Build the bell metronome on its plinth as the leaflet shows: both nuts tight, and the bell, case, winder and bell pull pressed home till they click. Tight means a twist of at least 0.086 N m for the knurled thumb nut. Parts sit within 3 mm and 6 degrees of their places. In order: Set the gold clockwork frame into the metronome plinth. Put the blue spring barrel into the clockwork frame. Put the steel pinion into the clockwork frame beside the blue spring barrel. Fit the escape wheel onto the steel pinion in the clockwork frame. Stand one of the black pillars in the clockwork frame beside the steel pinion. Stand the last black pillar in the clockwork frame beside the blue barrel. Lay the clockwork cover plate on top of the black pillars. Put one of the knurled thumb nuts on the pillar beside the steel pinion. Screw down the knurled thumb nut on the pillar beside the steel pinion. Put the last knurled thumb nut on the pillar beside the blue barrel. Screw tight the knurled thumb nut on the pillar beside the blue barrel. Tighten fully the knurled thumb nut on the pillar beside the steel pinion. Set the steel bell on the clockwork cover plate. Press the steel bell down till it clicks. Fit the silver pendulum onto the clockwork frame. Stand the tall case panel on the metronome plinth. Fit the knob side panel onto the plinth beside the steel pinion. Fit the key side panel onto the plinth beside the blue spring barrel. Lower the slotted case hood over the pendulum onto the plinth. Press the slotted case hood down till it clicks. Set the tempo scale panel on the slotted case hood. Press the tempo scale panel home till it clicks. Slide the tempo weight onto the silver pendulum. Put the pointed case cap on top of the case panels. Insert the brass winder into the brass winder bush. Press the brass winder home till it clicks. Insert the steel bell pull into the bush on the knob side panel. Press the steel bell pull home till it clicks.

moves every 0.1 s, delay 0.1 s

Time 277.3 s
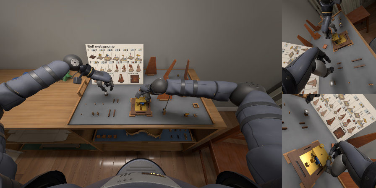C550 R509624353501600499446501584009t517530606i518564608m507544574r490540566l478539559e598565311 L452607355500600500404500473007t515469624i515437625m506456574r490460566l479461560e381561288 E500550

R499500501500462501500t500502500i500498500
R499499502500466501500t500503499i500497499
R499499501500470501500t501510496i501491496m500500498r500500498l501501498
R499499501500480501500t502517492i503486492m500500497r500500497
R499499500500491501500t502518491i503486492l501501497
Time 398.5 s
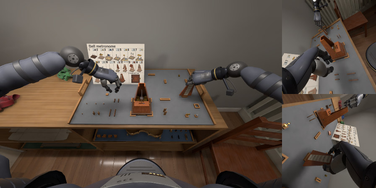C550 R583606367500586550400500500024t515519624i516572625m507544569r491540561l479539555e635553273 L466592341500600500403500474013t515467624i524440625m506439626r490460566l478461560e380546288 E500550

R500488500m500500497r500501497l500501498
hold
Rm500500497l500501498
R500500500m500501498r499501499l500501499
R498499499
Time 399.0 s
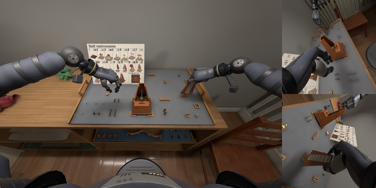C550 R583601368500586550400500500025t515519624i516572625m507544564r491541557l479540552e635552273 L466591341500600500403500474013t515467624i524440625m506439626r490460566l478461560e380546288 E500550

R490496495
R480493490r500501499l500501499
R467489484
R457485480e500490502
R453483478e499490503
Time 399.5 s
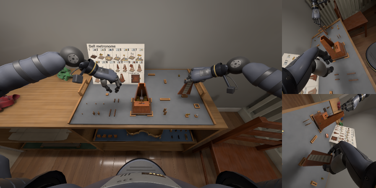C550 R575599364500586550400500500025t515519624i516572625m507545563r490542556l478542551e635552272 L466591341500600500403500474013t515467624i524440625m506439626r490460566l478461560e380546288 E500550

R453483478500501500500
R453485477
R453484477500500500500
R453484478
R453484478e489489521
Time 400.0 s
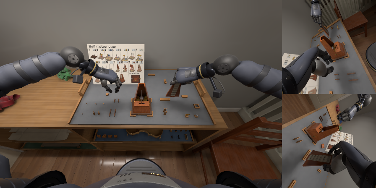C550 R550590351501586550400501501025t515519624i516572625m507545563r490542556l478542551e633548277 L466592341500600500403500474013t515467624i524440625m506439626r490460566l478461560e380547288 E500550

R453484478500500500500
R454485479
R458490486
R462495493
R465497498
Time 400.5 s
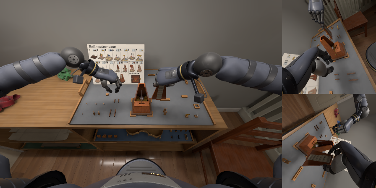C550 R526583341501586551400501501025t515519624i516572625m507545563r490542556l478542551e624543291 L466592341500600500403500474013t515467624i524440625m506439626r490460566l478461560e380547288 E500550

R466499499e473494526
R466500500
R468500500
R475503501
R483508500
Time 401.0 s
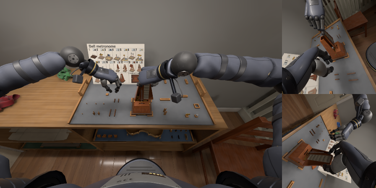C550 R507582340501586550400501501025t515519624i516572625m507545563r490542556l478542551e610540305 L466592341500600500403500474013t515467624i524440625m506439626r490460566l478461560e380546288 E500550

R492513501
R498514501
R500510501501500500500
hold
hold
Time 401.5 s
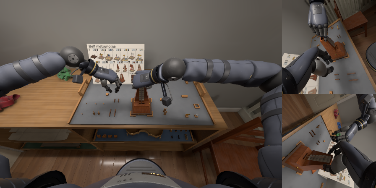C550 R503588341501586551400501501025t515519624i516572625m507545563r490542556l478542551e605544308 L466592341500600500403500474013t515467624i524440625m506439626r490460566l478461560e380546288 E500550

hold
R501501500
R501503501
R501505501
R500506500
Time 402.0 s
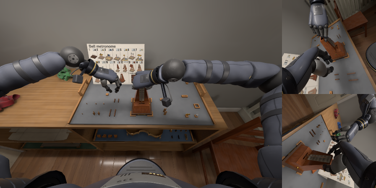C550 R503588341501586551400501501025t515519624i516572625m507545563r490542556l478542551e605544308 L466592341500600500403500474013t515467624i524440625m506439626r490460566l478461560e380546288 E500550

R500505500
hold
hold
R500499499t502516497i501486497m500500499r500501500
Rt502512498i501489498
Rt500504500i500496500m500501500
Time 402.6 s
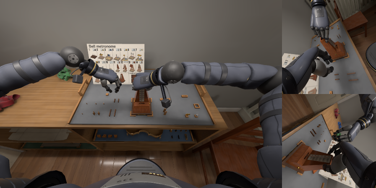C550 R503590341501586551400501501025t515519624i516572625m507545563r490542556l478542551e605545308 L466592341500600500403500474013t515467624i524440625m506439626r490460566l478461560e380546288 E500550

R500500500t499499500i500501500m500500501r500499500
Rt499498500i500502500
Rt500497500i501503500
Rt500496500i500504500
Ri500503500
Rt500499500i500503500m500499505r500500503l500499504
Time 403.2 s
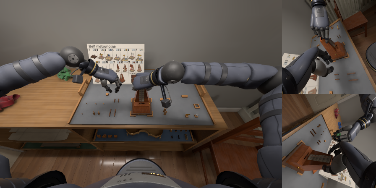C550 R503590341501586551400501501030t515515625i516576626m507545563r490542556l478542551e605545308 L466592341500600500403500474013t515467624i524440625m506439626r490460566l478461560e380546288 E500550

Ri500502500m500500506r500499503l500499503
Rm500500506r500499507l501498506
R500498500m500500506l500500503
R500489500l500500503
R501481500m500499504r500499503l500500502
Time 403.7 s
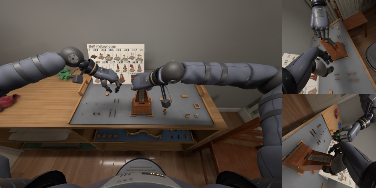C550 R503590341501586551400501501033t515514625i516579626m507544570r490541562l479540556e605545308 L466592341500600500403500474013t515467624i524440625m506439626r490460566l478461560e380546288 E500550

R506481500r500500502
R512487500r500500502
R519494500l500500501e517494487
R522499500
R515504500
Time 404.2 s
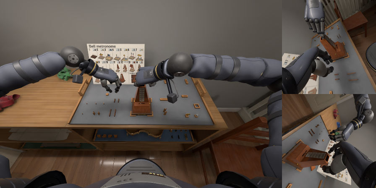C550 R508583341501586551400501501032t515514625i516579626m507543574r490540565l478540558e610541305 L466592341500600500403500474013t515467624i524440625m506439626r490460566l478461560e380546288 E500550

R506509500l501499501
R500512500
R500516500
R501515501
R502512502
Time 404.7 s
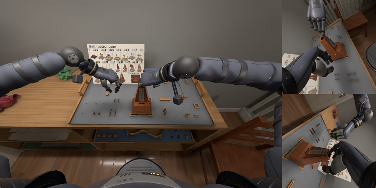C550 R511584341499585552400499500032t515514625i513578625m507543574r490540566l479539560e613543303 L466591341500600501403500474013t515467624i524440625m506439626r490460566l478461560e380546289 E500550

R501503502
R500495502i503501501
R499493502i503500501
hold
Ri500499500
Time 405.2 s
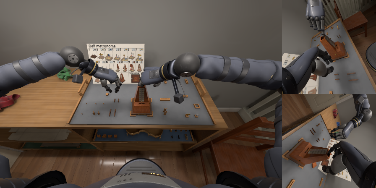C550 R511583341501586551400500501033t515514625i516580626m507543574r490540566l479539560e613541302 L466592340500600500403500474013t515467624i524440625m506439626r490460566l478461560e380546288 E500550

Ri499499500
R501498500
R500484500
R500471500
R500477499
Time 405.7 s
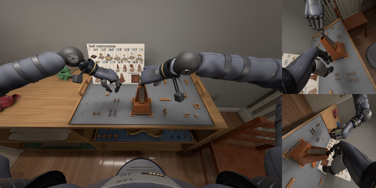C550 R511580341501586551400501501032t515514625i515579626m507543574r490540566l479539560e613540302 L466591341500600500403500474013t515467624i524440625m506439626r490460566l478461560e380546288 E500550

R500491499
hold
hold
hold
hold
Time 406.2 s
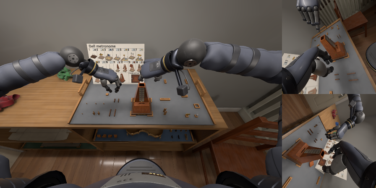C550 R511574341501586551400501501032t515514625i515579626m507543574r490540566l479539560e612537302 L466591341500600500403500474013t515467624i524440625m506439626r490460566l478461560e380546288 E500550

B500500504
B500500515
B500500532
R498500500 L498500500 B500500548
B500500560
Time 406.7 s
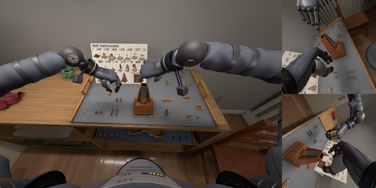C550 R511574341501586551400501501032t515514625i515579626m507543574r490540566l479539560e610537304 L466591341500600500403500474013t515467624i524440625m506439626r490460566l478461560e378546285 E500550

R497500500 L497500499 B500500567
B500500570
B500500568
B500500561
B500500551
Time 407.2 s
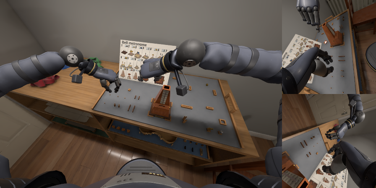C550 R511574341501586551400501501032t515514625i515579626m507543574r490540566l479539560e611537305 L465591340500600500403500474013t515467624i524440625m506439626r490460566l478461560e378546285 E500550

B500500538
L502500500 B500500522
R502499500
R503500500
hold
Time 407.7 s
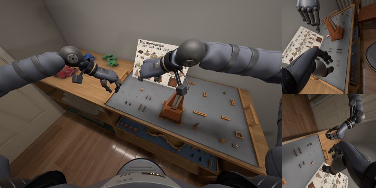C550 R511574341502586551400501501032t515514625i515579626m507543574r490540566l479539560e613537302 L466591340500600500403500474013t515467624i524440625m506439626r490460566l478461560e380546288 E500550

hold
L500500500
hold
hold
hold
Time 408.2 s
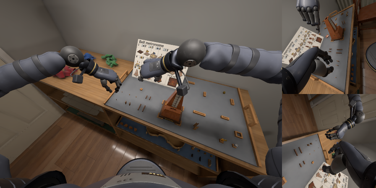C550 R511574341501586551400501501032t515514625i515579626m507543574r490540566l479539560e613537302 L466592341500600500403500474013t515467624i524440625m506439626r490460566l478461560e380546288 E500550

R512500503500504500500t500508500i500494500
R525500506501508499500t500511500
R540500509502513499500i500494500
R551500511502517499500t500504499i500493499
R556500513502519499500t500504499i500493499
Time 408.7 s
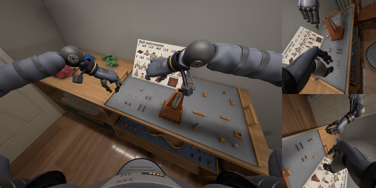C550 R524574344510585552401502515019t515524625i515573626m507543574r490540566l479539560e622539294 L466592341500600500403500474013t515467624i524440625m506439626r490460566l478461560e380546288 E500550

R556500513502519498500t501515496i502482495m500500497r500500498l500501498e524501469
R555500514502518498500t500504499i500495499m500500499r499500500l500500499
R555500514502518498500t501513496i502487496m500500498r500500498l500500498
R556500514502519498500t499492502i498509502m500500502r500500501l500500501
R556500514503519498500r500500501
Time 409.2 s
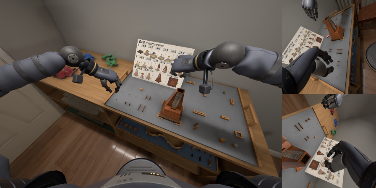C550 R552574351527583549410503544004t516533622i516560623m507543573r490540565l479539558e631540281 L466591341500600500403500474013t515467624i524440625m506439626r490460566l478461560e380546288 E500550

R556500514503519498500
R556500514502519498500
R555500514502519499500i500501501e508501481
R555500514502518499500
R556499514502518498500
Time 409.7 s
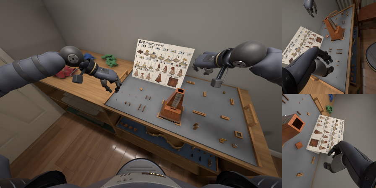C550 R583574359545580539432502573015t515526624i515568625m507543574r490540566l479539559e636543269 L466591341500600500403500474013t515467624i524440625m506439626r490460566l478461560e380546288 E500550

R556501515502519498500
R554505514503519498500
R551511514502518498500
R547521513501518497500
R542530512501519497500e497504509
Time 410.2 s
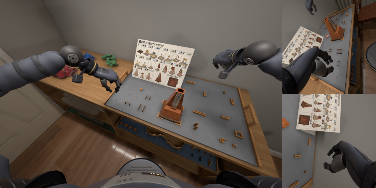C550 R615577367559578523463501593016t515525624i515568626m507543574r490540566l479539559e638545266 L466591341500600500403500474013t515467624i524440625m506439626r490460566l478461560e380546288 E500550

R538538511501519497500e496504512
R537543511501519497500
R536546511500518497500
R536546511500518497500
R536546511500518497500
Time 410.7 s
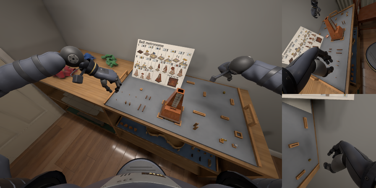C550 R635596371566575503494501600016t515525624i515568626m507543574r490540566l479539559e635548272 L466592341500600500403500474013t515467624i524440625m506439626r490460566l478461560e380546288 E500550

R536545511501518497500
R536545512501518497500
R535545511501518497500e477519532
R528542509500514498500e476519530
R519536507500510498500
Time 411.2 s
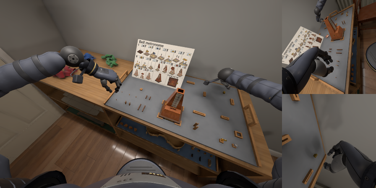C550 R655620376567572480528501596016t515525624i515568626m507543574r490540566l479539559e626557287 L466591341500600500403500474013t515467624i524440625m506439626r490460566l478461560e380546288 E500550

R509523503
hold
R499500500501500500500
hold
R499502500
